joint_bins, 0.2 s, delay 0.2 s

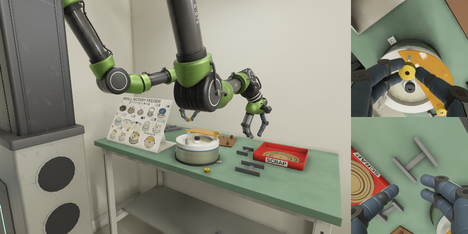R joints 0 13 86 -24 -67 -142, 609 -266 159, 0 -1 -100, -82 57 -1, 30, tips 0 -24 145, 12 24 147, -12 23 147. L joints -12 22 79 15 -66 154, 636 76 181, -4 3 -100, 81 -59 -5, 13, tips 0 15 145, 12 -15 146, -12 -16 147. Torso joints 826. Base. Camera -271 -496 409, 79 58 -20, 59 -81 -1

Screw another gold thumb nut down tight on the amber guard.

128 128 128 128 128 128 61 128 128 128 128 128 128 128 128 128 128 127 123 129 134 126 0 128 128 128 128 128 128 128 128 128 128 128 128 128
